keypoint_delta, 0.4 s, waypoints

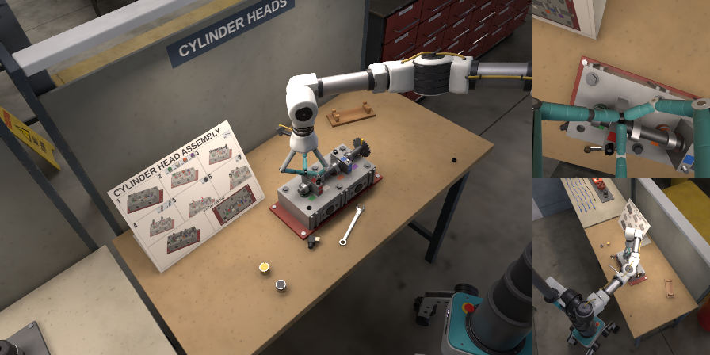R 24 997 872, 1 100 0, 88 -1 47, 8, tips 0 -9 166, 10 5 167, -10 5 167. Base. Camera 1952, -8 75 66, 99 10 0

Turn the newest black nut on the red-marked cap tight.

R501500499508499525492499478t500507496i490494494m509494494 B500500500
